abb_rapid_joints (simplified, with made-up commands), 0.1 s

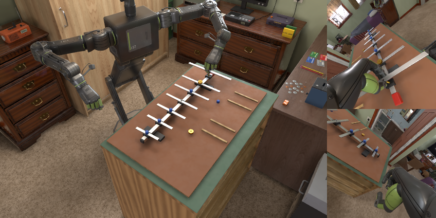R joints 88 107 -85 124 90 -56 3, 350 -419 1014, 0 0 -100, 97 26 0, 15, tips 18 26 107, 17 68 107, 6 43 74, -10 40 66, -21 39 60. L joints 104 80 -111 108 120 -58 -55, 399 308 968, 0 0 -100, -32 95 0, 9, tips 15 -35 125, 24 -59 126, 7 -59 125, -10 -43 56, -22 -42 51. Torso joints 434. Base. Camera 1346 -650 1926, -60 39 -70, 56 83 -3
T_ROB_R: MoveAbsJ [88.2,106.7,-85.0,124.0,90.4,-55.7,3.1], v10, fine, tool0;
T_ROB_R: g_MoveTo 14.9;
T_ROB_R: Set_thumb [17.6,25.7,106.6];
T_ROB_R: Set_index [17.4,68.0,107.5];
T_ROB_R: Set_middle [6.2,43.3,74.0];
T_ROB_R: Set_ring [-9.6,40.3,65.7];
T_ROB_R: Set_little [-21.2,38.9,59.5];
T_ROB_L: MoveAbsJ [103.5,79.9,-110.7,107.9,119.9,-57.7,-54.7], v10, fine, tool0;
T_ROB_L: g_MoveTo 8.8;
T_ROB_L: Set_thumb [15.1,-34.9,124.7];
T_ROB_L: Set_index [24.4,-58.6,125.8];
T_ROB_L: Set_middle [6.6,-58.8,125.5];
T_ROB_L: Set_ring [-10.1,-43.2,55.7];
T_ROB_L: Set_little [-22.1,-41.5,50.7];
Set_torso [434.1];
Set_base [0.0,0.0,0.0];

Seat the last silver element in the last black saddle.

T_ROB_R: g_MoveTo 15.2;
T_ROB_R: Set_thumb [17.5,25.4,107.2];
T_ROB_R: Set_index [17.4,68.0,107.4];
T_ROB_R: Set_middle [6.2,43.4,73.7];
T_ROB_R: Set_ring [-9.7,40.0,64.9];
T_ROB_R: Set_little [-20.7,39.4,59.7];
T_ROB_L: MoveAbsJ [105.2,79.5,-114.9,107.6,120.3,-55.4,-56.1], v200, fine, tool0;
T_ROB_L: g_MoveTo 0.0;
T_ROB_L: Set_thumb [17.1,-53.2,118.6];
T_ROB_L: Set_index [22.5,-49.5,122.7];
T_ROB_L: Set_middle [5.4,-49.4,121.4];
T_ROB_L: Set_ring [-10.2,-43.5,55.6];
T_ROB_L: Set_little [-21.8,-41.5,50.6];
Set_base [0.0,0.1,0.0];
